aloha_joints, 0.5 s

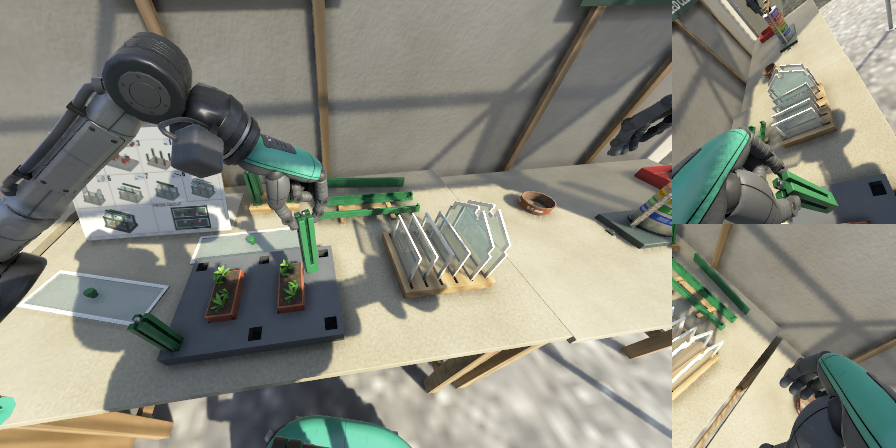R joints 114 80 -84 88 99 -76 -11, 523 -439 312, 0 0 -100, 94 34 0, 64, tips 15 7 124, 21 86 126, 4 86 125, -13 86 122, -27 89 109. L joints 68 52 -39 131 85 -86 11, 390 93 256, 0 1 -100, -54 84 0, 8, tips 15 -31 125, 15 -64 125, 7 -45 62, -10 -43 56, -22 -42 50. Torso joints 237. Base. Head 7 37. Camera 144 10 492, 71 9 -70, 12 -99 -2
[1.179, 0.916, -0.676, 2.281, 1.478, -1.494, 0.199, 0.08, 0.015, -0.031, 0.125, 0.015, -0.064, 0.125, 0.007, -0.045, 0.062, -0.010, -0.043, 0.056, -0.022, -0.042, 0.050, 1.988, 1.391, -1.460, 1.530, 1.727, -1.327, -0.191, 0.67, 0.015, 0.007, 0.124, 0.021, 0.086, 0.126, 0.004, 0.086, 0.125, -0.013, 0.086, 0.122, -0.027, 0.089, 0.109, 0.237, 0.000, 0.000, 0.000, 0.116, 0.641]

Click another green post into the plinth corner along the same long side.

[1.023, 0.886, -0.772, 2.422, 1.433, -1.382, 0.036, 0.00, 0.017, -0.053, 0.118, 0.018, -0.044, 0.118, 0.007, -0.044, 0.063, -0.011, -0.043, 0.056, -0.022, -0.042, 0.050, 1.988, 1.391, -1.460, 1.531, 1.727, -1.327, -0.191, 0.67, 0.015, 0.007, 0.124, 0.021, 0.087, 0.126, 0.004, 0.086, 0.125, -0.013, 0.087, 0.122, -0.027, 0.089, 0.109, 0.237, 0.000, 0.000, 0.000, 0.116, 0.641]
